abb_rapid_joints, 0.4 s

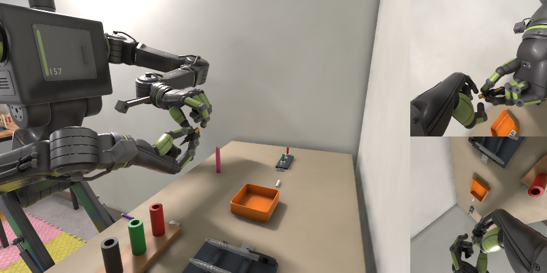R joints 22 20 -19 93 88 -59 107, 521 -30 955, 18 91 36, 28 31 -91, 3, tips 15 38 124, 24 55 125, 7 58 126, -10 41 58, -22 41 52. L joints 72 26 -97 113 -9 -75 81, 537 0 956, 64 -1 -76, -71 36 -61, 12, tips 18 -27 107, 17 -66 107, 6 -43 69, -10 -40 60, -22 -40 55. Torso joints 418. Base. Camera 786 -435 1087, -47 84 -27, 88 48 -4
T_ROB_R: MoveAbsJ [21.7,20.4,-19.3,92.6,87.6,-59.4,107.3], vmax, fine, tool0;
T_ROB_R: g_MoveTo 3.4;
T_ROB_R: Set_thumb [15.2,37.7,124.1];
T_ROB_R: Set_index [23.6,54.6,125.3];
T_ROB_R: Set_middle [6.6,57.6,125.6];
T_ROB_R: Set_ring [-10.3,41.3,57.9];
T_ROB_R: Set_little [-21.8,41.5,52.4];
T_ROB_L: MoveAbsJ [71.8,26.5,-97.4,113.4,-8.6,-74.8,80.7], vmax, fine, tool0;
T_ROB_L: g_MoveTo 12.3;
T_ROB_L: Set_thumb [17.8,-26.9,106.9];
T_ROB_L: Set_index [17.5,-65.9,107.5];
T_ROB_L: Set_middle [6.5,-42.6,69.4];
T_ROB_L: Set_ring [-9.9,-40.3,60.4];
T_ROB_L: Set_little [-21.8,-40.2,54.6];
Set_torso [418.3];
Set_base [0.0,0.0,0.0];

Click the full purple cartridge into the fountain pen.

T_ROB_R: g_MoveTo 0.0;
T_ROB_R: Set_thumb [15.9,44.8,121.7];
T_ROB_R: Set_index [23.0,51.9,124.0];
T_ROB_R: Set_middle [6.1,53.1,123.3];
T_ROB_R: Set_ring [-10.6,41.6,57.6];
T_ROB_R: Set_little [-21.3,40.8,53.0];
T_ROB_L: MoveAbsJ [73.8,31.5,-97.2,117.6,-4.1,-71.3,77.0], vmax, fine, tool0;
T_ROB_L: g_MoveTo 11.8;
T_ROB_L: Set_thumb [17.8,-27.4,106.4];
T_ROB_L: Set_index [17.7,-65.9,107.5];
T_ROB_L: Set_middle [6.5,-43.5,74.3];
T_ROB_L: Set_ring [-9.9,-40.4,64.2];
T_ROB_L: Set_little [-21.3,-39.4,58.7];
Set_base [0.0,0.1,0.0];
